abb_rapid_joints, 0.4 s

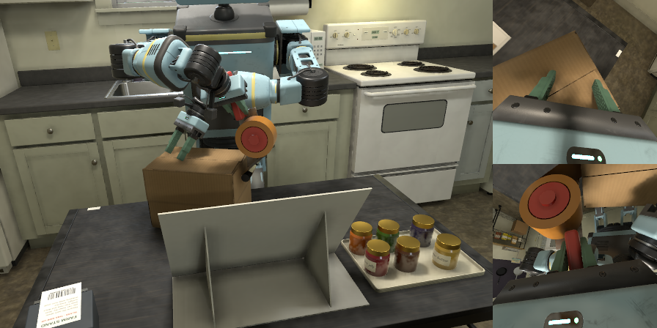R joints 113 10 -91 60 140 -95 65, 471 22 1092, -60 41 -69, -31 -91 -28, 22. L joints 96 4 -92 104 -132 62 -131, 414 -173 959, 33 -54 -78, -85 -53 0, 70. Torso joints 464. Base. Camera 1488 -23 1362, -92 5 -39, 7 100 -3
T_ROB_R: MoveAbsJ [113.3,9.8,-91.4,59.8,140.2,-95.0,64.8], vmax, fine, tool0;
T_ROB_R: g_MoveTo 21.9;
T_ROB_L: MoveAbsJ [96.4,4.2,-92.3,103.7,-131.6,61.7,-131.1], vmax, fine, tool0;
T_ROB_L: g_MoveTo 70.1;
Set_torso [463.8];
Set_base [0.0,0.0,0.0];

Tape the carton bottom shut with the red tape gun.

T_ROB_R: MoveAbsJ [113.2,11.8,-91.0,62.2,140.1,-94.7,65.0], vmax, fine, tool0;
T_ROB_R: g_MoveTo 0.0;
T_ROB_L: MoveAbsJ [96.1,3.8,-92.9,103.0,-131.3,62.0,-131.1], vmax, fine, tool0;
T_ROB_L: g_MoveTo 70.0;
